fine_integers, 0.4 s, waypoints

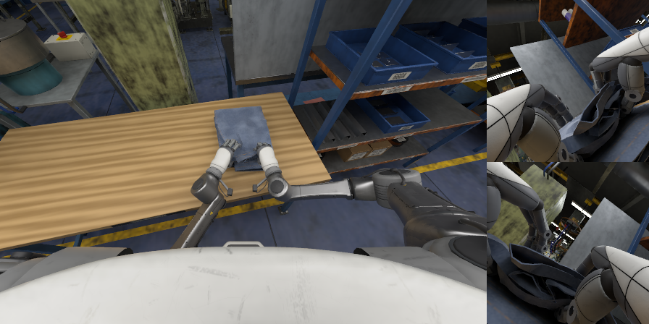R 575 -64 87, 74 20 -64, 62 16 77, 10, tips 15 28 135, 26 54 136, 7 55 137, -11 52 131. L 557 36 93, 70 -31 -64, -59 26 -76, 53, tips 13 -16 135, 24 -85 135, 7 -85 135, -12 -85 131. Base. Head 0 57. Camera 122 -1 694, 54 0 -84, 0 -100 0
57473,-6385,8686,15051,19420,9109,1036,1476,2805,13523,2558,5419,13575,676,5502,13718,-1107,5218,13134,55681,3640,9340,-13686,20852,-9721,5278,1283,-1591,13471,2435,-8461,13518,661,-8516,13513,-1153,-8527,13104,0,0,0,-6,9995

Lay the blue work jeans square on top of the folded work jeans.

57455,-6385,8671,15063,19456,9091,0,1672,4788,13031,2336,4726,13301,595,4826,13366,-1104,5113,13086,56091,3399,9422,-13676,20849,-9715,6329,1141,-490,13469,2439,-8454,13520,591,-8564,13521,-1148,-8523,13084,4,-4,-5,-6,9983
